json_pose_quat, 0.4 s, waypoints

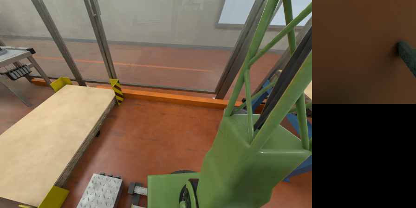R 581 44 1549, -27 35 90, -56 70 -44, 104. Base. Head -3 44. Camera 22 191 1089, 72 -4 -69, -5 -100 0
{"arm": {"position": [0.581, 0.044, 1.549], "rotation": [0.920, -0.213, -0.070, 0.322], "gripper": 0.104}, "base": [0.000, 0.000, 0.000], "head": [-0.053, 0.767]}

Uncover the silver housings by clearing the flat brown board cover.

{"arm": {"position": [0.581, 0.043, 1.551], "rotation": [0.921, -0.211, -0.070, 0.321]}, "base": [0.002, 0.006, 0.053], "head": [-0.052, 0.768]}
